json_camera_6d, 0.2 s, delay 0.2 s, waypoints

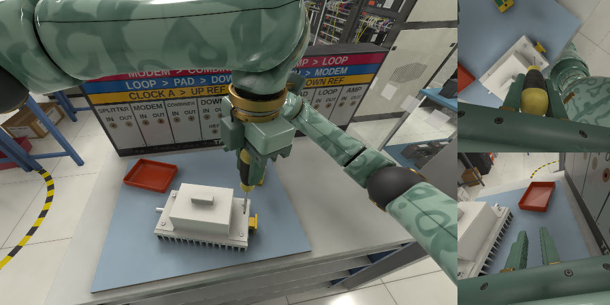R -7 -24 547, -87 47 19, -22 -68 70, 20. L 35 31 325, 0 72 69, 46 61 -64, 29. Base. Head -7 44. Camera 492, 0 -72 -70
{"right": {"position": [-0.007, -0.024, 0.547], "rotation": [-0.452, -0.563, -0.692, -0.218, -0.682, 0.698], "gripper": 0.020}, "left": {"position": [0.035, 0.031, 0.325], "rotation": [0.887, -0.320, 0.332, 0.461, 0.615, -0.640], "gripper": 0.029}, "base": [0.000, 0.000, 0.000], "head": [-0.124, 0.770]}

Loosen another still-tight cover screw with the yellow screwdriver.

{"right": {"position": [-0.008, -0.024, 0.547], "rotation": [-0.451, -0.564, -0.692, -0.218, -0.682, 0.698], "gripper": 0.020}, "left": {"position": [0.033, 0.040, 0.318], "rotation": [0.912, 0.282, -0.297, -0.410, 0.629, -0.661], "gripper": 0.000}, "base": [0.000, 0.000, 0.001], "head": [-0.124, 0.770]}
